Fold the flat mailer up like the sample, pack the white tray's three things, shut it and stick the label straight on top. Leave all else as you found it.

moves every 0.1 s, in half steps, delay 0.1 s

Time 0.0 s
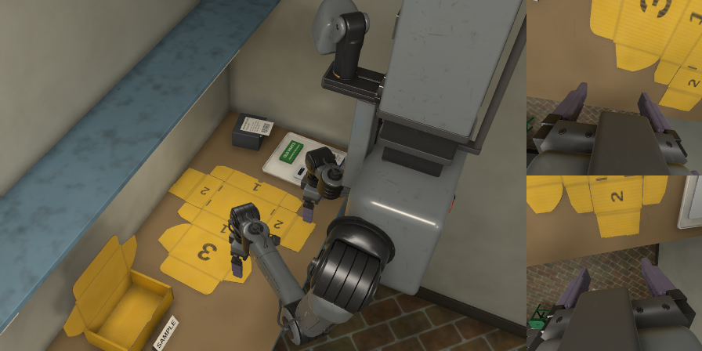C547 R544850541500600500543500590094e623796518 L491865502500600500543500590094e528800419

hold
B501496500
B503485500
B506471500
B509459500
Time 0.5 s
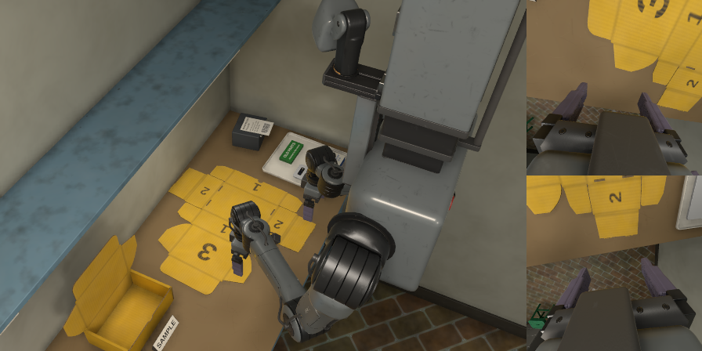C547 R546850547500600500543500590094e624796524 L493865507500600500543500590094e529800425

B511449500
B512444500
B513443500
B512446500
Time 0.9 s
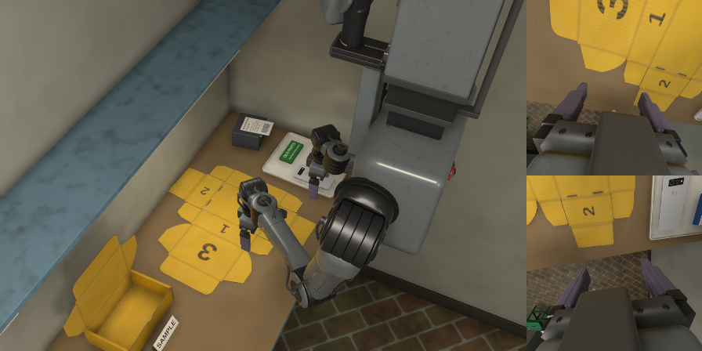C547 R552850572500600500543500590094e630796548 L499865532500600500543500590094e535800449

B510453501
B508463501
B505476500
B502490500
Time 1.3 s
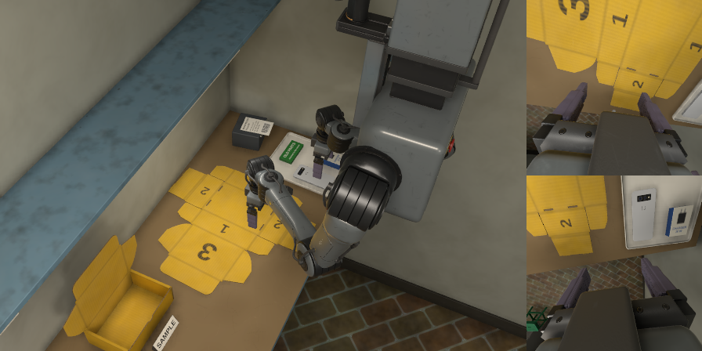C547 R555850588500600500543500590094e633796563 L502865548500600500543500590094e538800464

hold
hold
hold
hold
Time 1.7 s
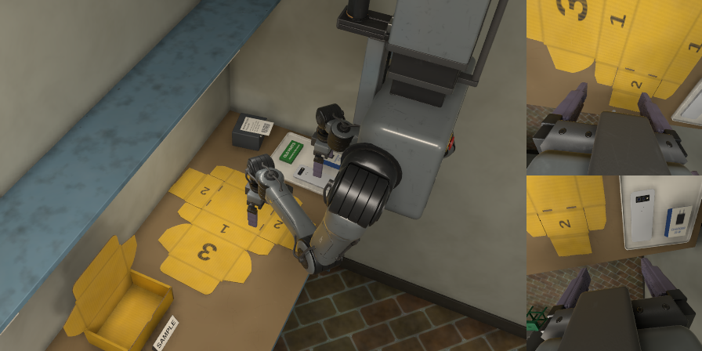C547 R555850588500600500543500590094e634797565 L502865549500600500543500590094e539800466

hold
hold
R461518523500484500460 L500506481500488500460
R422536549500468500460 L499514462500476500460
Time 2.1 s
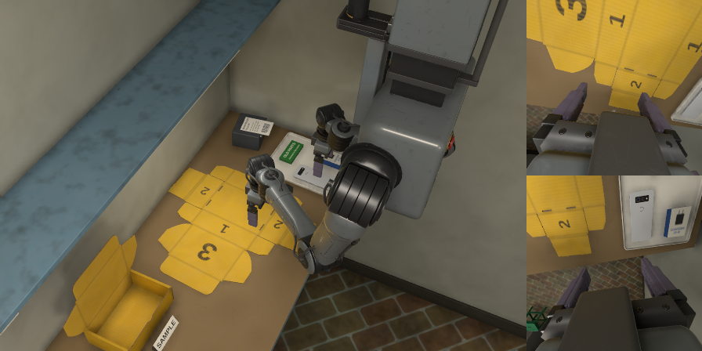C547 R555851589500600500541500591094e634796565 L503865549500600500542500591094e539800466

R405540554500462500460 L493518454500472500460
R409542555500460500500 L497520457500472500500
R413546557502462501460 L502524461500474500460
R412550554502462501460 L499528458500474500460
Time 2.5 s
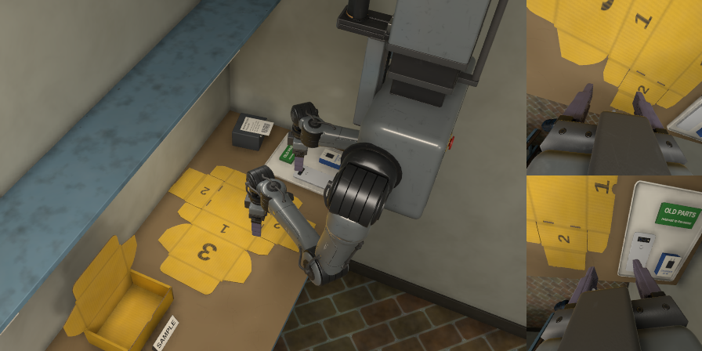C547 R535860602501600499514501599058e611803561 L502869539500600500522500598067e542802459

R414556553502464501460 L497530461500476500460
R417560552502464501463 L498530466500478500460
R419562550500464500500 L500532466500478500469
R425558546499468502500 L499532468500480500500
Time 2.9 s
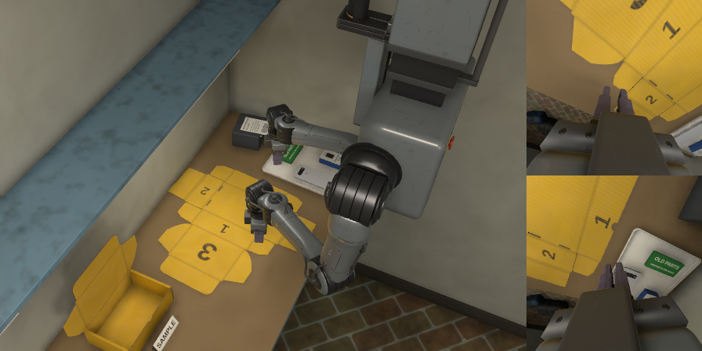C547 R516873613501600500486500599001e586802560 L502876531500600500504500600010e546803454

R453536529501480503500 L500520481500488500500
R484512510 L500506494
hold
hold
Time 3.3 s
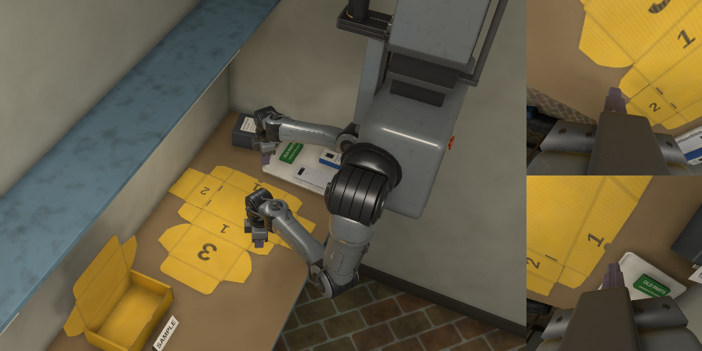C547 R508879618500600500474500597000e573798565 L502879527500600500496500600000e547803452

R498502499
R500510500e495508496 L500510500e496510499
R500526500e495526496 L500526500e496526499
R500540500e498538499 L500540500e499538502
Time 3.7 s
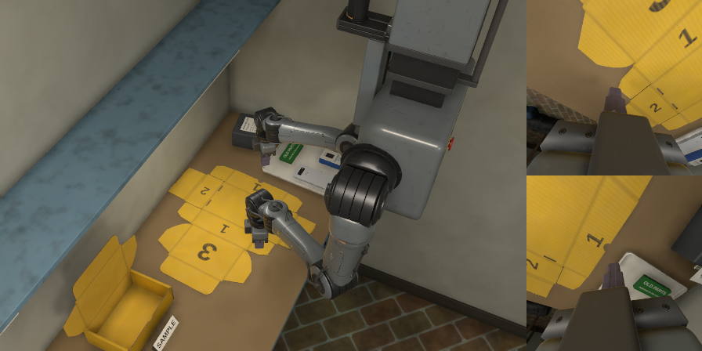C547 R508881618500600500474500597000e573798564 L502881527500600500496500600000e547804452

R502548501e497540501 L500548500e499540504
R501546503e497538501 L500548500e499540502
R498540499e500540500 L500538500e500540500
R498526499e504540499 L500524500e501538498
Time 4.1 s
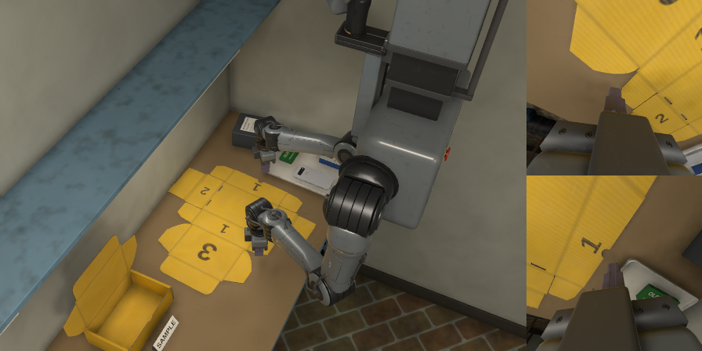C547 R508891618500600500474500597000e572807564 L502891527500600500496500600000e547812452

R502508501
hold
hold
hold
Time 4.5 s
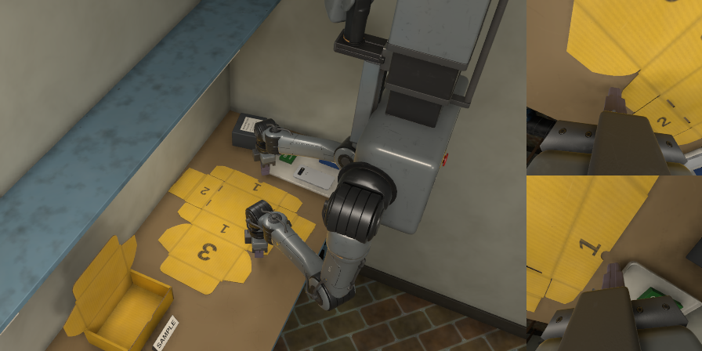C547 R508893618500600500474500597000e573812564 L502893527500600500496500600000e547817452

hold
R496520499 L498518499
R494536498 L496536499497500501500
R497532497 L498532499
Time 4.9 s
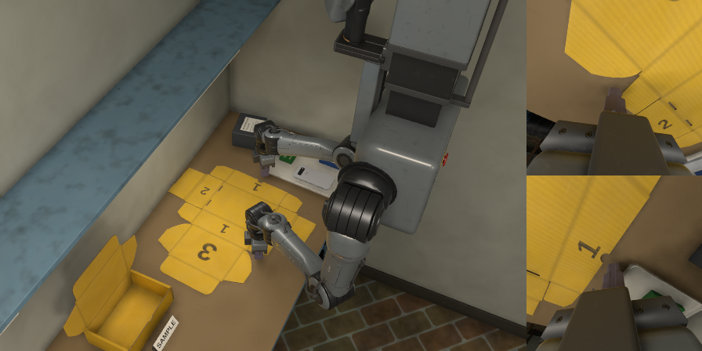C547 R507896618500600500474500597000e572811564 L502896527500600500496500600000e547817452

R498518499 L499518502
R500508500
hold
hold
hold
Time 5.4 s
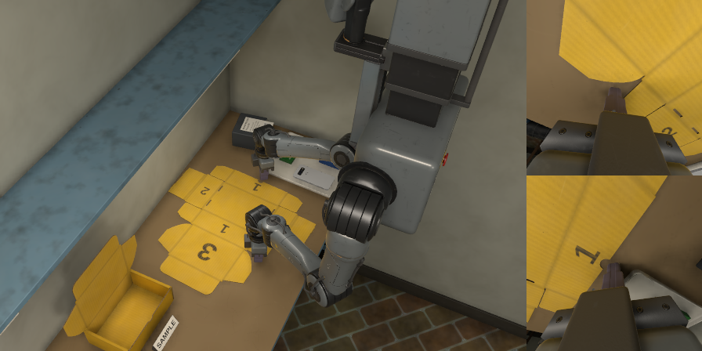C547 R507899618500600500474500597000e570810565 L501899527500600499496501600000e546817454

Re518506510
Re530510518
Re529508520
Re525506520
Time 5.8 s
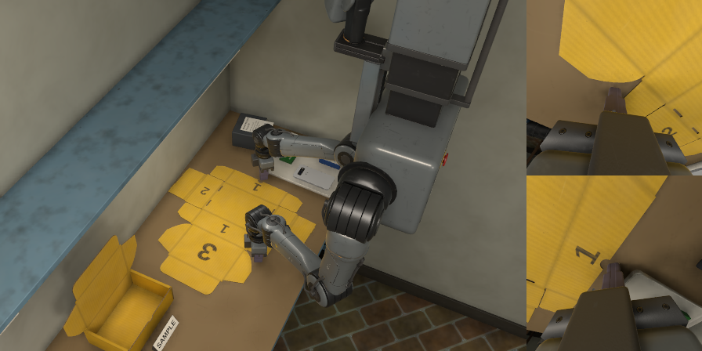C547 R507899618500600500474500597000e573811567 L501899527500600499496501600000e546817454

Re523504522
Re519502525
Re517498526
R501502498e513498525
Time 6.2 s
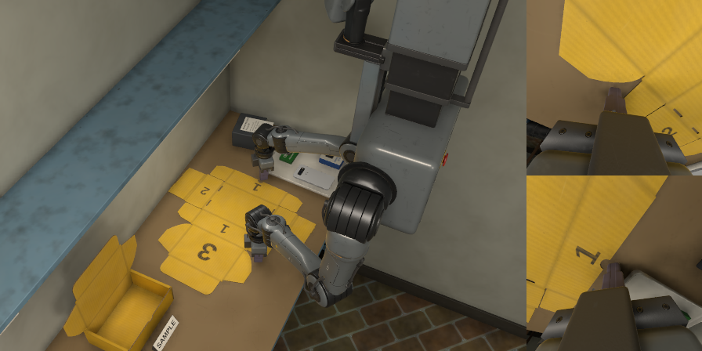C547 R507899617500600500474500597000e578812572 L501899527500600499496501600000e546817454

R497502491e507498517 L496502511
R494500479500502500500e506502500 L492500518
R506500468500508500500 L483500507502508501500
R525500460500516500500 L475500480502516501500
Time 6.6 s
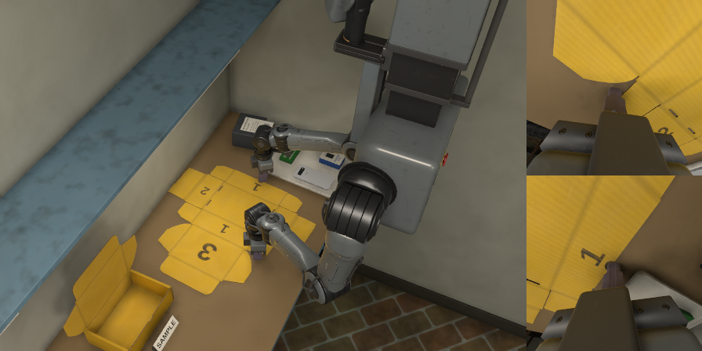C547 R506899615500600500476500597000e580812575 L500899530500600499497501600000e545816456

R543502444500524500500 L470500461500524500500
R551502432498530499500 L462498455500532500500
R549502423498534499500 L453498456500534500500
R546502420500534500500 L452500460502534501500
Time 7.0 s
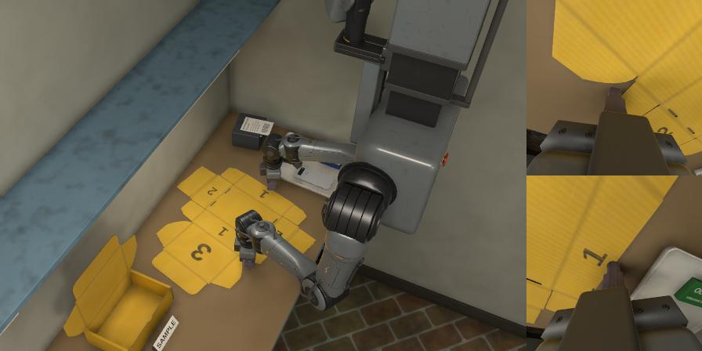C547 R517899601500600500499500600000e594817562 L491899519500600499520501598000e543817450

R544502419500534500500 L454498465502534501500
R542502419498534499500 L454498467500534500500
R537502415498534499500 L452498472501534498500
R533502414497532501500 L453498477503532499500
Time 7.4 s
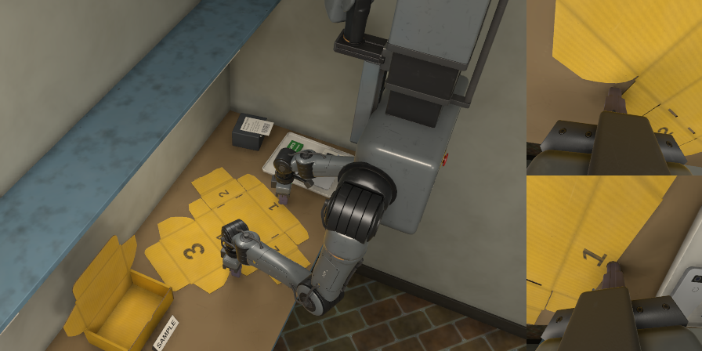C547 R525899586500600501522499598000e604817555 L482899512500600499542501591000e540817448

R531502413497532501500 L454500479502534501500
R528502410498534499500 L453500481500534500500
R522502408498534499500 L454498486500534500500
R519502407498534499500 L455498490501534498500
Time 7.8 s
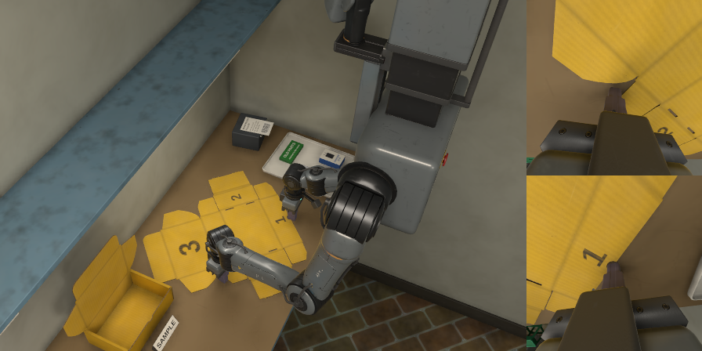C547 R532899568500600501546499589000e614816548 L471899508499600499563501577000e533816448

R514502408499534502500 L456500494501534498500
R510502407499534502500 L454498498500534500500
R505502403498534499500 L458498500500536500500
R501502402498536499500 L458500506501536498500
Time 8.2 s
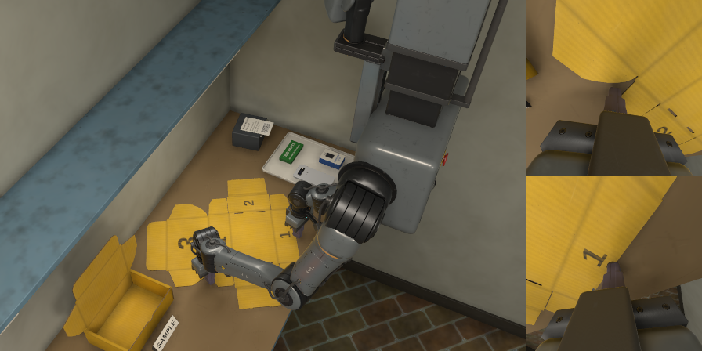C547 R535899550500600501567499574000e619815545 L461899507499600499581501558000e524813450

R496502406497536501500 L460500513501536498500
R493502403497536501500 L461498517500538500500
R487502408499538502500 L466500523500538500500
R483502413499536502500 L468500528501536498500
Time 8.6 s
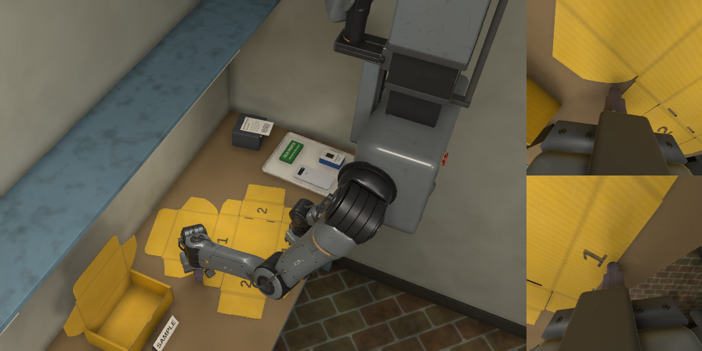C547 R535899530500600501587499549000e614814537 L452899511499600499595501530000e509806456

R482502425497530501500 L476498530501532498500
R481502440499522502500e479496481 L480498517500524500500
R499500464500512500500e497500497 L481498509500512500500
R514496488500504500500e512498502 L481494500
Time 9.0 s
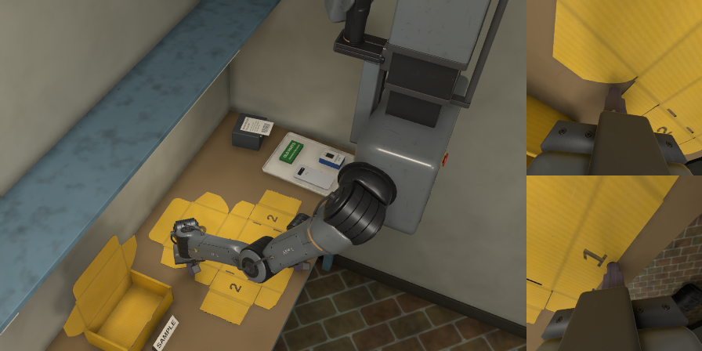C547 R533899518500600500594500535000e611813531 L447899516499600500599501513000e503801462

R514478494 L487478496
R505460497 L495464496
R500472500 L500474500
L498490499
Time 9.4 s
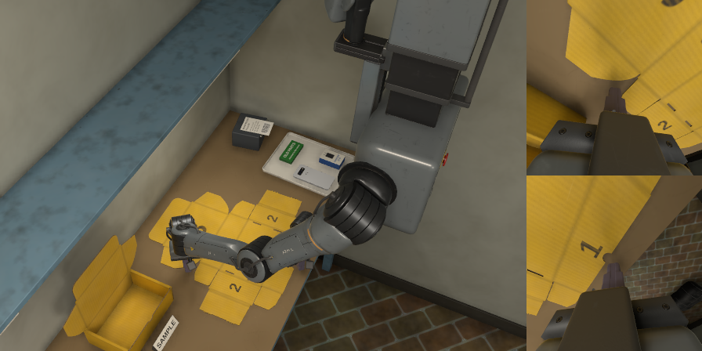C547 R535893517500600500594500533000e612814535 L445893516499600500599501513000e502801461

hold
R500500500
R495498509500498500500 L501500498500498500500
R476496549500484500500 L505496491500484500500
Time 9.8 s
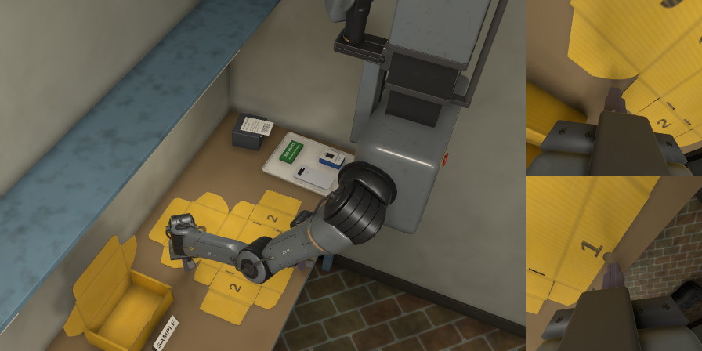C547 R535893517500600500594500534000e612814535 L445893515500600500599501513000e502801461

R454492593500468500500 L512492483500470500500
R441488616500460500500 L512490481500464500500
R441488616500460500500 L510490480500462500500
R441490614500462500500 L511492478500462500500
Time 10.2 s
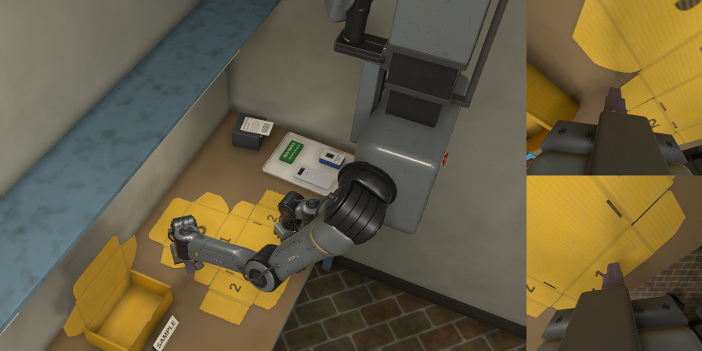C547 R525892537500600500583500555000e608816543 L447891512500600500594501535000e507805458

R441492614500462500500 L513494477500462500500
R443496614500460500500 L513498479500462500500
R443502614499460502500 L513504479500462500500
R442508612499462502500 L513508479500462500500
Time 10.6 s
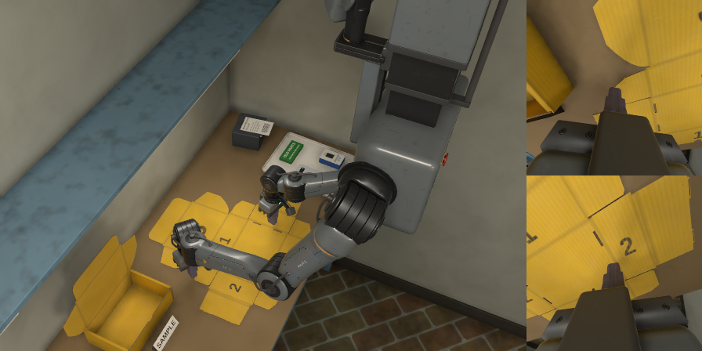C547 R512890563500600500563500578000e599817549 L450890507500600500579500561000e514809454

R444512610500464500500 L512510476500462500500
R451510598502466501500 L510510482500468500500
R458508581502472501500 L509508486500474500500
R471506558500480500500 L508506488500480500500
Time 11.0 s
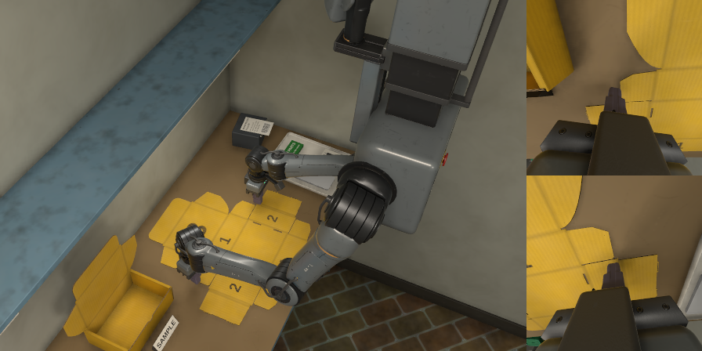C547 R500893585500600500540500592000e584815556 L452892503500600500561500579000e520812452

R482504536500488500500 L504506493500488500500
R492502518502494501500 L501504496500494500500
R495500509
hold
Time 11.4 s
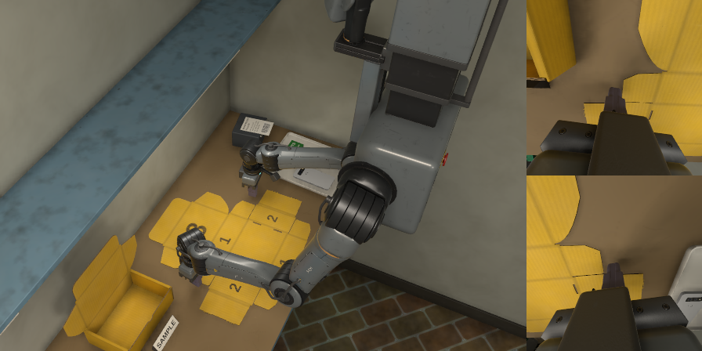C547 R497893593500600500532500595000e577813561 L453893501500600500554500584000e522812451

hold
hold
hold
R493520496500498500500 L503518499500496500500
R485538493500496500500 L504536499
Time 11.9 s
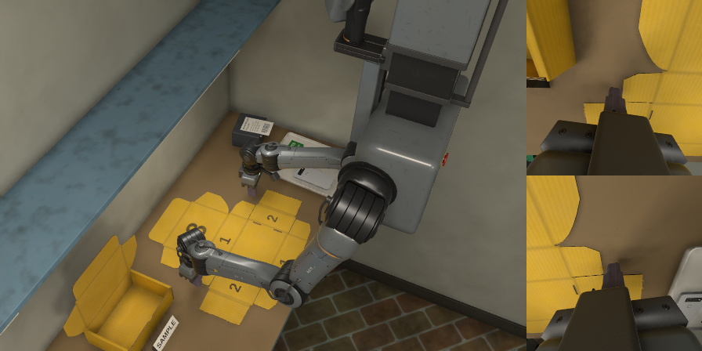C547 R496895593500600500531500595000e576813562 L453895501500600500553500585000e522812451

R488530492499496502500 L504532501
R492516493 L503516505500498500500
R497508491500500500500 L506506508
R495504488499500502500 L505502510501500503500
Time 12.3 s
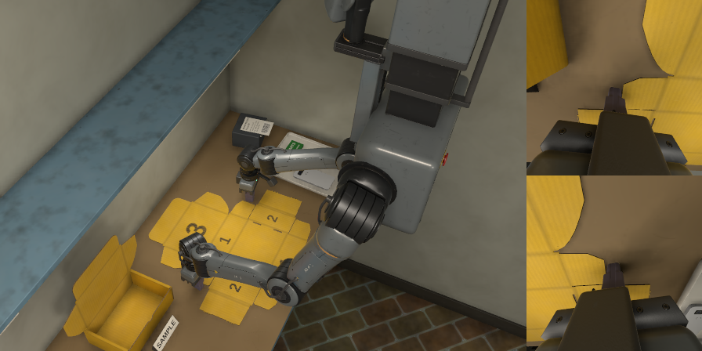C547 R494899591500600500530500595000e573812562 L454899502500600500552500586000e521812452

R494498486502500513500 L502498507507500513500
R495494488507500525500 L501492503512500523500
R500490492511500533500 L505488504516500528500
R500486494510500535500 L506486508520500529500
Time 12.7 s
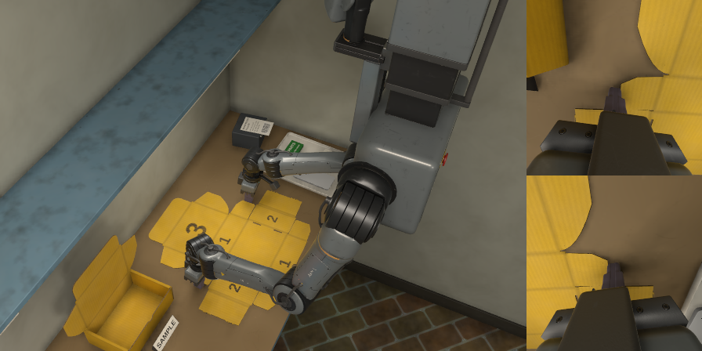C547 R493899590488599504530500595000e578814559 L454898502488599505551502586000e525814447

R496482492511506533500 L505482510520494529500
R495482490509514530500 L505480512516488528500
R495480488507516519500 L506480514511486518500
R496480486502514507500 L508480515506486506500
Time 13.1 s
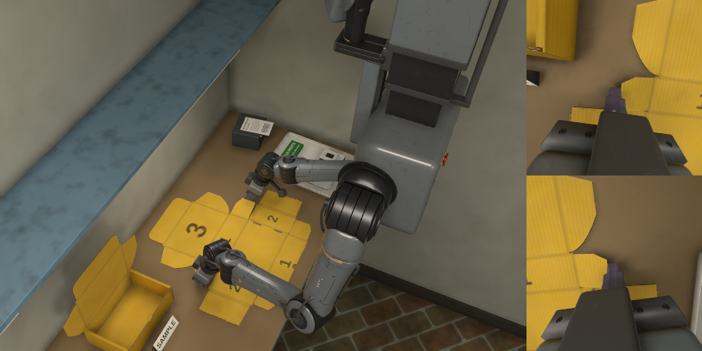C547 R493895589467593514537500593000e591816551 L455895503467593515545502589000e533815435

R493484489499510502500 L504484514502490501500
R495490490499506502500 L503490509502494501500
R496494492499504502500 L504496508
R498498493 L505498506501498498500
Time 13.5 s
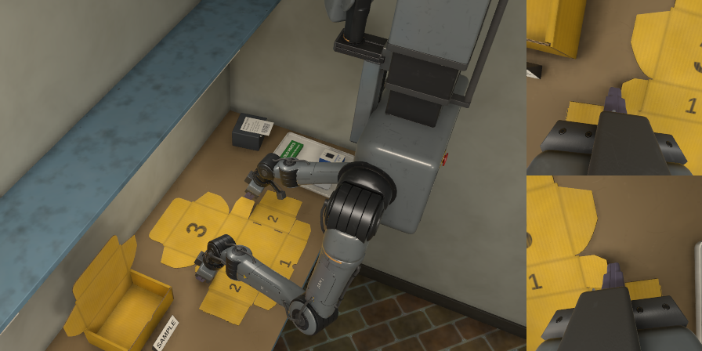C547 R493892588466593517544499590000e593816549 L455892505465592514538501593000e534815434

hold
hold
hold
R496484480498502499500 L509484519502502501500
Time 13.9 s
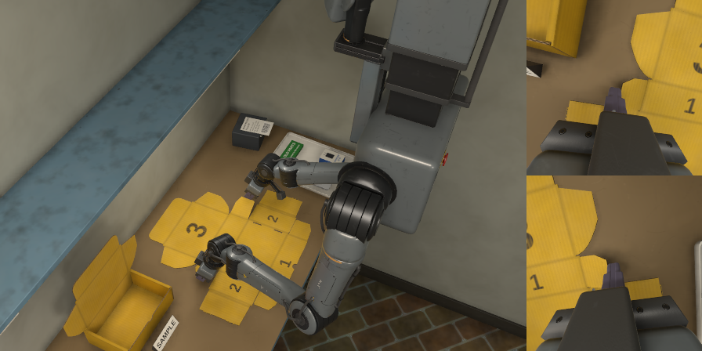C547 R492892588466593517544499590000e593816549 L456891505465593513537501593000e534815434

R490466463 L516468536502504501500
R486466452498502499500 L520466548
R483478447 L523476555
R477490445 L526490558500502500500
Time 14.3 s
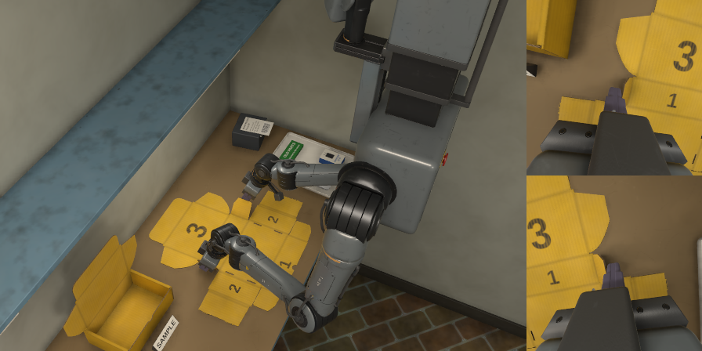C547 R490886580467593517545500589000e593816548 L459885513465593514539500592000e534815435

R474502444 L526502558
R474518444 L524518556
R476530449 L524530551
R482540459 L521538540
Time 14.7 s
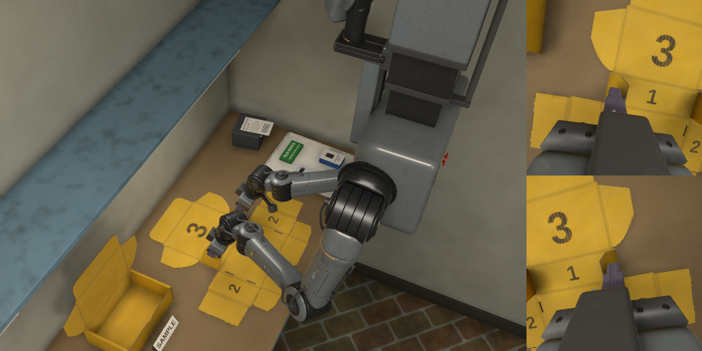C547 R485887568467593517546500589000e589816546 L464887525465593514540501592000e532815442

R486542471e481498500 L514542528
R493532483e489500507 L510532516
R497518495 L504518508
R499508497 L501508503
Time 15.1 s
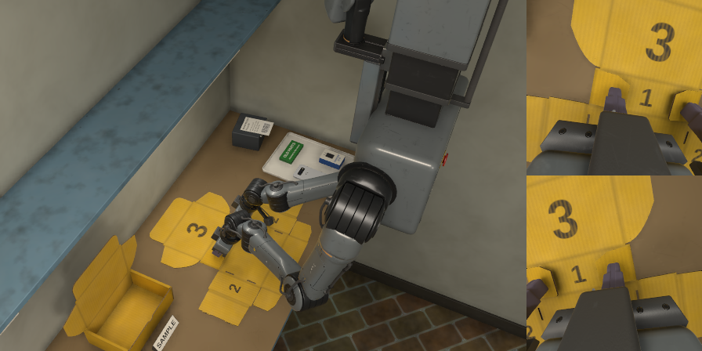C547 R482895563467593517546500589000e584815546 L467895530465593514540501592000e530815449

R501498498 L500498500
R500466500 L500468500e497500484
R506438500 L506438495e498500472
R530432491500498500500 L526432479501502498500e513502452
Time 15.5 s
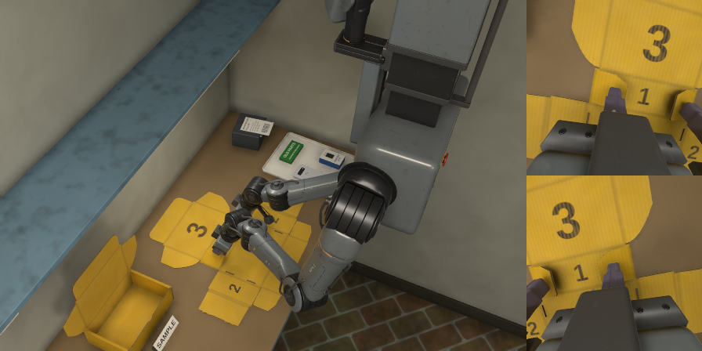C547 R482888563467593517546500589000e586815546 L467888530465593514540501592000e530815446

R563442486499496497500 L550442461499506497500e527504435
R589470496496496492500 L558470434496506492500e539504430
R596494515495496490500 L549492417495502490500e552500435
R594508529495498488500 L535508408495500490500e562498444
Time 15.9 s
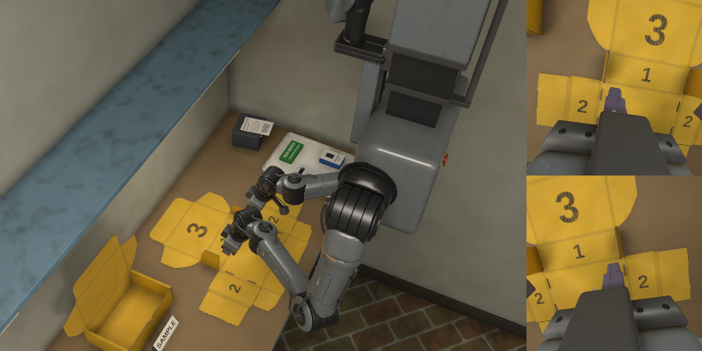C547 R497880562469594514543500590000e598817548 L477880520469594514543500590000e535816435

R595516532495500488500 L534518406493500487500e565496453
R595522532494500486500 L534522406492500485500
R594524527492498485500 L537522409492502485500
R594528521493494481500 L546528414491506482500
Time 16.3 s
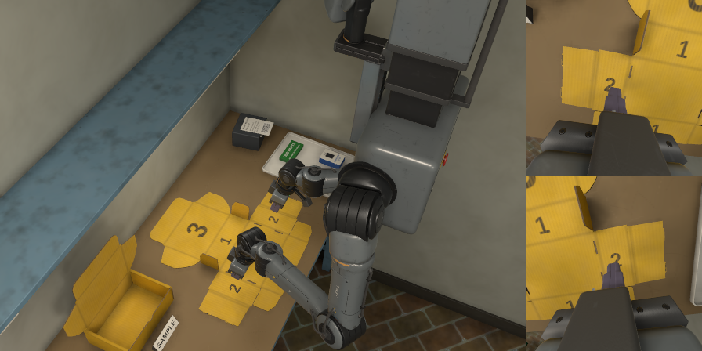C547 R518884569479597510543500591000e614816547 L485884499479597510543500590000e550815425

R596534509492490479500 L553534418488510479500
R585534502492488479500 L552532435488512479500
R570528497491488481500 L545528449491512482500
R547520498494492486500 L532520464493508487500
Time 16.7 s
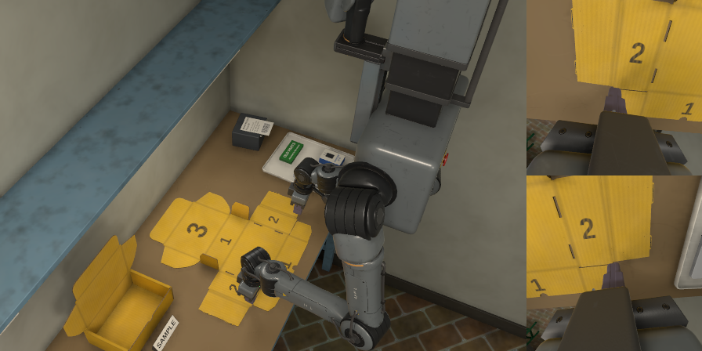C547 R537891570493600503535500594000e623814543 L496891483494600503550501587000e564813424

R528514498497496491500 L520514477494506492500
R515508498497496495500 L508506488
R508502500499498497500 L504502495499500497500
hold
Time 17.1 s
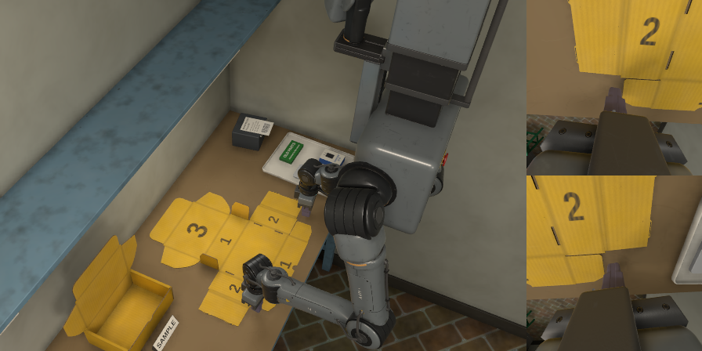C547 R544893570500600500532500595000e625813543 L500893478499600500553500585000e568813424

hold
R498500499
hold
hold
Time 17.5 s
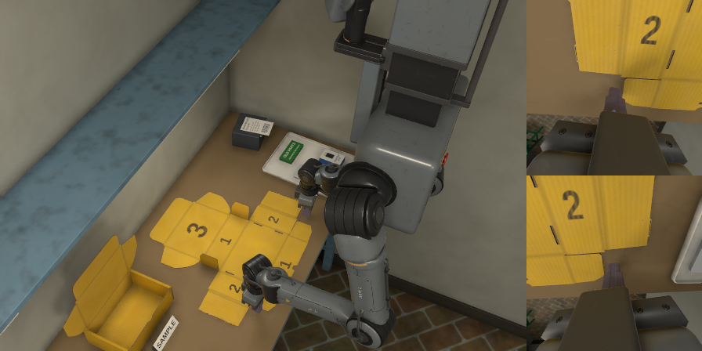C547 R544893570500600500532500595000e625813543 L500893478500600500553500585000e568813425

hold
R500520494 L504520499
R500538487 L507538498
R498532487 L506532502
R496516492 L504518508
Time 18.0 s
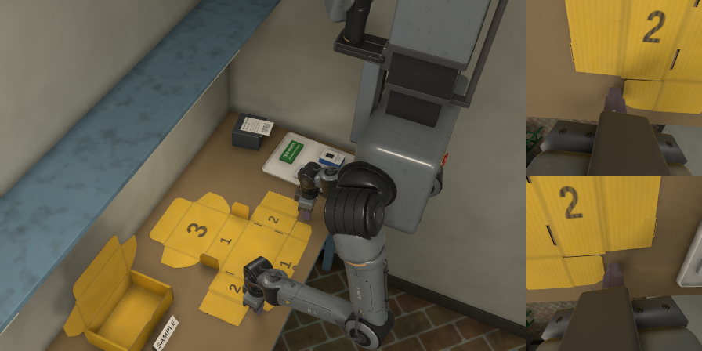C547 R544898569500600500532500595000e624813542 L501897478500600500553500585000e567813424

R494506494 L505506512
R493504489501498503500 L505502512501500503500
R492500487504498514500 L503498509507500511500
R493494489507498525500 L502492507514500521500
